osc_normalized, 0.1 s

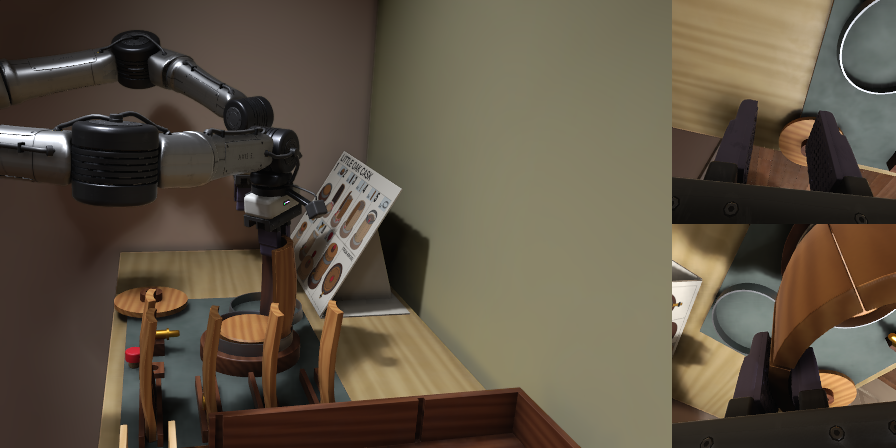R 629 -122 187, 9 10 -99, -68 -72 -13, 13. L 604 121 210, 0 14 -99, 0 -99 -14, 40. Base. Camera 446 -1243 548, 24 93 -27, 97 -23 6

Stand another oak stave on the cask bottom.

[0.000, 0.000, 0.000, 0.000, 0.000, 0.000, 0.36, 0.000, 0.000, 0.000, 0.000, 0.000, 0.000, 0.16, 0.000, 0.000, 0.000]
